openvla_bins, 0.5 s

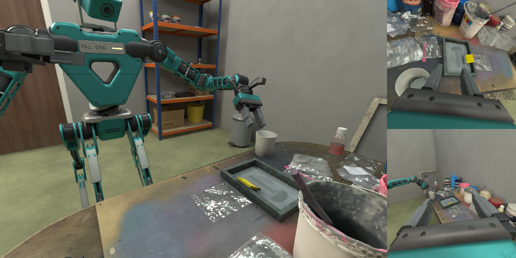R -273 -159 382, 100 8 6, 5 17 -99, 94. L 225 -20 653, 16 84 -51, -93 -6 -38, 45. Camera 344, 2 -94 -34

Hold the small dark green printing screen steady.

128 128 128 128 128 128 255 146 176 86 181 102 115 119
